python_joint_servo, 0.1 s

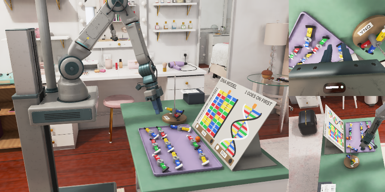R joints -13 34 -15 131 -63 3 101, 489 -47 845, 25 -19 -95, 61 79 1, 26. Torso joints 533. Base. Camera 259 -1268 1319, 12 95 -30, 99 -13 -2
arm.servo_j([-0.220, 0.602, -0.268, 2.281, -1.094, 0.047, 1.767])
arm.gripper.move(0.026)
torso.move(0.533)
base.move(0.000, 0.000, 0.000)

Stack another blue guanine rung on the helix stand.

arm.servo_j([0.002, 0.661, -0.097, 2.156, -1.095, 0.115, 1.636])
